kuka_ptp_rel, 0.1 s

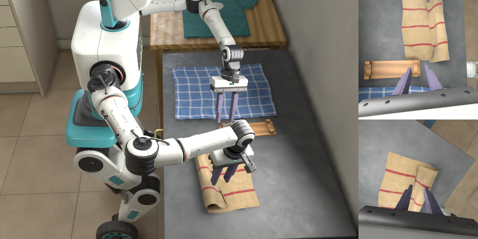R joints 102 69 -109 95 -78 89 -84, 412 -395 837, -17 8 -98, -94 -31 14, 37. L joints 96 5 -104 77 -69 61 -11, 455 -111 838, -8 -34 -94, -97 -19 15, 42. Torso joints 288. Base. Camera 276 -1199 1962, 0 70 -72, 100 -2 -1

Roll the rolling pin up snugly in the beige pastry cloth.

R: PTP_REL {A1 0.22, A2 0.69, A3 0.06, A4 3.90, A5 -0.98, A6 0.02, A7 -2.26}
L: PTP_REL {A1 0.36, A2 2.95, A3 -0.86, A4 0.41, A5 -0.32, A6 0.44, A7 -0.47}
